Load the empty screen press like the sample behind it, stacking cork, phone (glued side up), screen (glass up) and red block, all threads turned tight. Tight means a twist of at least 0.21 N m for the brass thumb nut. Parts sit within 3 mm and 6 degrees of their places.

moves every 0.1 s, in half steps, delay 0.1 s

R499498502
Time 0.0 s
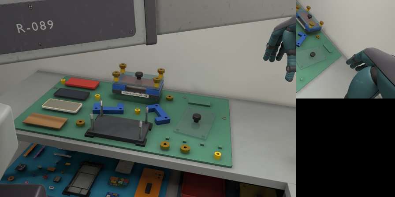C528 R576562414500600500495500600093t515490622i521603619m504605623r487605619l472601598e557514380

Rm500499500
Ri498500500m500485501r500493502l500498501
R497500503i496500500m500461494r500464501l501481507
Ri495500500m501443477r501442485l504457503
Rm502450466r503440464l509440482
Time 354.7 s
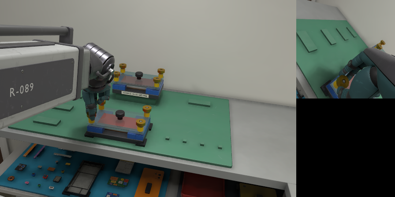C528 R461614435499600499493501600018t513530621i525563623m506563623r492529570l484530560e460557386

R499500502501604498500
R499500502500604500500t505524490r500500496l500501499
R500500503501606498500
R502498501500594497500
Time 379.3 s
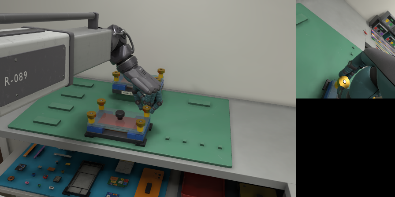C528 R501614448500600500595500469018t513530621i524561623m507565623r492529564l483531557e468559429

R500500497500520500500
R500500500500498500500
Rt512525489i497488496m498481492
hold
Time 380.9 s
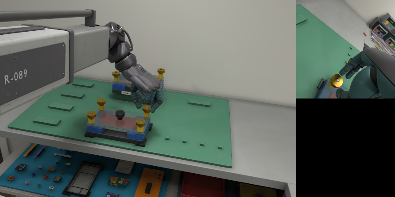C528 R500611444500600500597500476031t513524621i525568623m506571624r492529567l483531558e467557425

R487490441499438502500i499506500m500504499l500501506
R487496447500444500500r499502507l499501505
R490500457500454500500l499501504
R492502467500464500500r499501504l500501502
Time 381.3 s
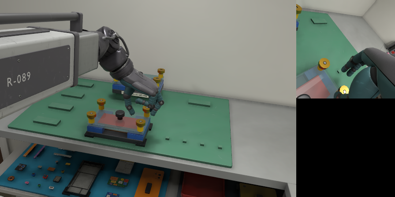C528 R497608432500600500598500520043t514518621i524577623m506577623r492531575l482532566e464553402

R495506478500476500500r500500502l501501504
R498506487500486500500r500500501
R498504496502492501500
R500502500l500500501
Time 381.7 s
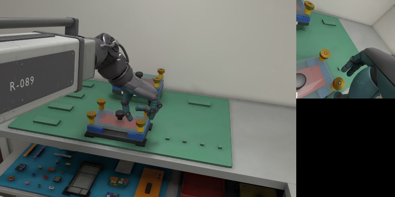C528 R496609427500600500594500535044t514518621i524577623m506577623r491531578l482532570e464554391

R502500501500500500500
hold
R500502503t501501500i500498500m500499500
R500512503t501504500i500495500m500496500
R503522503500498500500
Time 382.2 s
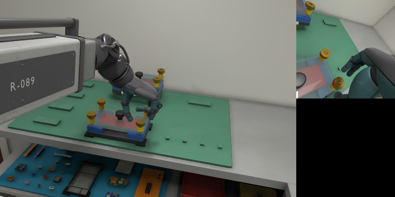C528 R496609427500600500593500536043t515518621i523576623m506577623r491531579l482532570e464554391

R503524503t500504500i500496500m500496500
R502518501t500503500i500496500m500496500
R500510500t500503500i500496500m500496500
Rt500503500i500496500m500496500
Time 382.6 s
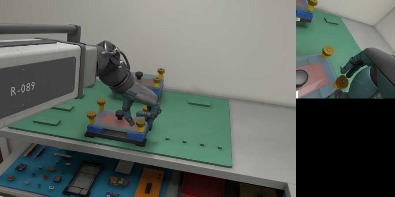C528 R496614428500600500593500537033t515523621i523571623m506571623r491531579l482532570e465557391

Rt500503500i500496500m500496500
Rt500503500i500496500m500496500
R500500503t500504500i500496500m500496500
Ri500501500m500496500
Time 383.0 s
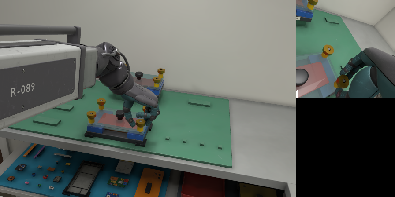C528 R496614427500600500593500537025t515526622i524566623m506566623r491531579l482532570e465558391

Rt500504500i500501500m500501500
Rt500508498i499494499m500496499r500500498
Rt501517494i499489498m500491496r500499496l501499497
Rt502518494i499489498m500490496
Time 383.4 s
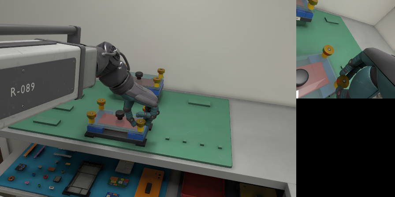C528 R496614427500600500593500537021t515529622i523565623m506565623r491531578l482532570e465558391

Rt502519494i499489498m499489496r500499496l502499496
Rt502519493i498489497r500499496l502500496
R502500501500502500500t502520493i498488497r500499496l502500496
R500500500498514499500t502521492m500489496r500499496l501499496
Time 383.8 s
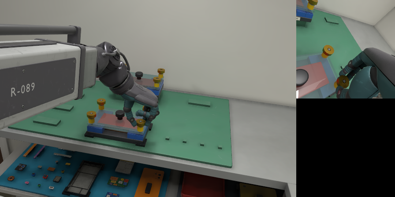C528 R496614428500600500593500537019t515529622i524563623m505564623r492530574l484531564e465558391

R500500500498526499500r500499496l500499496
R500500500500532500500r500499496l500499497
R500500500500532500500t502518494i498490498m500489496r500499496l500500497
R500500500499532502500t504520492i498489497m500488494r500499496
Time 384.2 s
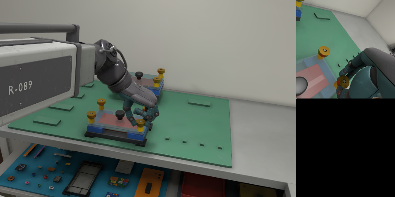C528 R496614428500600500598500522019t514530621i524563623m506564623r492529570l484530560e463558395

R500500500499532502500t505523491i498488497m499486494r500500496
R500500500500528500500t506525489i498487496m499485493r500500496l500501499
R500500500500524500500
R498500499499520502500m499484493
